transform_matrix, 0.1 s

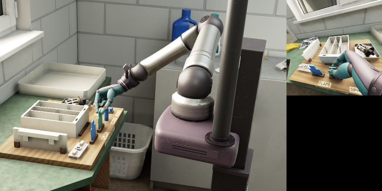R 461 -132 106, -3 74 -67, 100 4 0, 0, tips 15 38 125, 16 55 126, 6 44 75, -10 40 67, -22 39 59. Base. Camera -169 1258 819, 28 -88 -39, -95 -32 4
matrix: -0.024 0.999 -0.032 0.461 0.673 0.040 0.739 -0.132 0.739 -0.003 -0.673 0.106; gripper: 0.000; thumb: 0.015 0.038 0.125; index: 0.016 0.055 0.126; middle: 0.006 0.044 0.075; ring: -0.010 0.040 0.067; little: -0.022 0.039 0.059
base: 0.000 0.000 0.000

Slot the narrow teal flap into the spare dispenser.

matrix: -0.024 0.999 -0.031 0.461 0.674 0.039 0.738 -0.132 0.738 -0.003 -0.674 0.106; thumb: 0.016 0.044 0.122; index: 0.018 0.048 0.123; middle: 0.006 0.044 0.074; ring: -0.010 0.040 0.066; little: -0.021 0.040 0.059
